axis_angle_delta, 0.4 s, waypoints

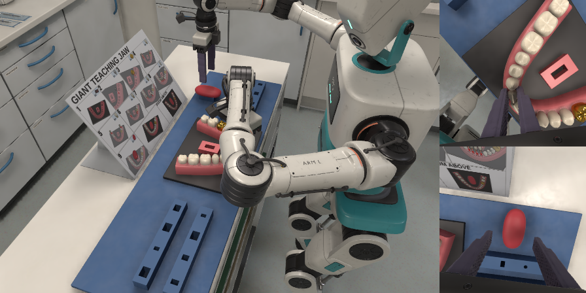R 539 -241 126, 0 0 -100, -14 -99 0, 76. L 381 82 72, 0 0 -100, 80 -60 0, 16. Base. Camera 298 786 799, 13 -70 -70, -98 -19 0

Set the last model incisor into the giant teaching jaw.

right position: -0.1 -0.1 -3.1
left position: 0.1 0.0 -0.1; rotation: 0.01 0.01 1.00 0.5; gripper: 2.7
base: 0.0 0.0 0.0
